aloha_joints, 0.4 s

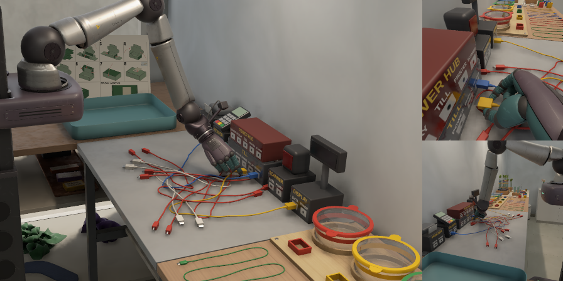R joints -15 75 -16 90 87 -31 31, 616 -109 28, 57 -7 -82, -11 -99 0, 6, tips 15 32 124, 15 63 125, 7 45 63, -10 43 56, -22 42 51. Torso joints 811. Base. Camera -226 -1654 799, 41 84 -36, 91 -42 4
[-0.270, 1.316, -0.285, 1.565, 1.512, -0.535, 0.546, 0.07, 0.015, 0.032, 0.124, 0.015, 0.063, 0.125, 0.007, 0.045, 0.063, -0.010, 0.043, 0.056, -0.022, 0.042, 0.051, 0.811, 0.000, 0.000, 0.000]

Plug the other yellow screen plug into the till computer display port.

[-0.277, 1.346, -0.295, 1.523, 1.512, -0.550, 0.591, 0.00, 0.016, 0.048, 0.119, 0.018, 0.047, 0.120, 0.007, 0.045, 0.063, -0.010, 0.043, 0.056, -0.022, 0.042, 0.051, 0.811, 0.000, 0.000, 0.000]
